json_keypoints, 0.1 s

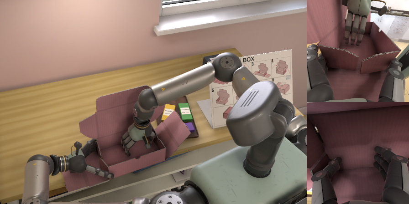R 541 81 882, 15 2 -99, 10 99 4, 82, tips 0 -51 145, 23 49 147, 0 49 147, -23 49 147. L 535 232 894, -11 -96 -25, -99 11 1, 126, tips 0 89 137, 23 -95 135, 0 -84 141, -23 -84 142. Base. Camera -245 496 1920, 64 -39 -67, -49 -87 3
{"right": {"points": [523.5, 78.3, 1000.9, 536.1, 30.1, 880.4, 545.9, 131.7, 884.1], "thumb": [0.0, -50.7, 145.2], "index": [23.0, 48.5, 146.7], "middle": [0.0, 49.1, 146.6], "ring": [-23.0, 49.0, 146.9]}, "left": {"points": [547.6, 346.9, 924.8, 462.3, 239.3, 895.1, 607.5, 223.7, 893.7], "thumb": [0.0, 89.2, 137.5], "index": [23.0, -94.9, 134.8], "middle": [0.0, -84.4, 141.4], "ring": [-23.0, -84.1, 141.7]}, "base": [0.0, 0.0, 0.000]}

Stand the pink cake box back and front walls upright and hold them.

{"right": {"points": [522.7, 80.0, 995.9, 536.0, 36.2, 876.0, 544.7, 126.8, 878.5], "thumb": [0.0, -43.7, 145.2], "index": [23.0, 42.5, 146.7], "middle": [0.0, 42.1, 146.6], "ring": [-23.0, 43.0, 146.9]}, "left": {"points": [547.3, 341.7, 921.6, 463.9, 232.9, 891.3, 609.4, 219.5, 890.8], "thumb": [0.0, 76.0, 145.2], "index": [23.0, -94.6, 135.1], "middle": [0.0, -74.9, 146.0], "ring": [-23.0, -76.7, 145.4]}, "base": [0.1, 0.0, 0.000]}
